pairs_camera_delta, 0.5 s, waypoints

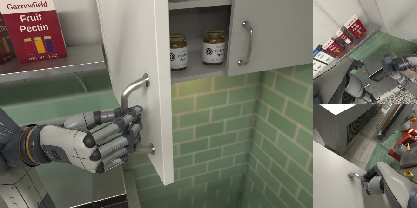R -37 13 336, 81 -43 39, 55 36 -75, 0, tips 15 46 121, 20 54 125, 4 49 122, -12 45 119, -28 57 109. L -326 -5 236, 6 88 47, 26 44 -86, 96, tips 15 12 123, 21 -106 124, 4 -106 125, -12 -107 122, -28 -104 102. Camera 1810, -6 -88 -47

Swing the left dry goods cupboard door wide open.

R: position x=-21 y=+15 z=-12 rotation rx=+0.4 ry=+0.2 rz=-0.3 grip=+43 thumb thumb_x=+0 thumb_y=-41 thumb_z=+2 index index_x=+1 index_y=+26 index_z=+1 middle middle_x=+1 middle_y=+28 middle_z=+3 ring ring_x=-1 ring_y=+34 ring_z=+2 little little_x=-2 little_y=+24 little_z=+1 | L: position x=+1 y=+0 z=-1
